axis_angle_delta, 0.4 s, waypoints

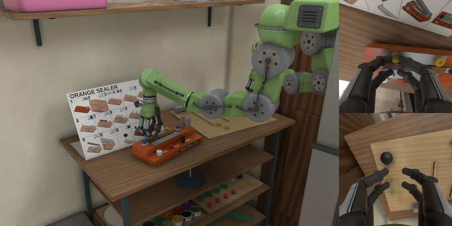R 422 -359 135, 0 0 -100, 43 90 0, 28, tips 18 -22 146, 18 22 146, -18 22 147, -18 -22 147. L 567 295 91, 0 0 -100, 6 -100 0, 10, tips 18 12 146, 18 -14 146, -18 -12 146, -18 12 146. Base. Camera -375 1157 716, 64 -67 -38, -72 -69 -1

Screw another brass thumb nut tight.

right position: 0.0 0.0 0.0; thumb: 0.0 0.0 0.0; index: 0.0 0.0 0.0; middle: 0.0 0.1 0.0; ring: 0.0 0.0 0.0
left position: 0.6 -1.2 0.3; rotation: 0.00 0.00 1.00 53.0; gripper: 1.5; thumb: 0.0 0.4 0.0; index: 0.0 -0.2 0.0; middle: 0.0 -0.3 0.1; ring: 0.0 0.4 0.1
base: 0.0 0.0 0.0
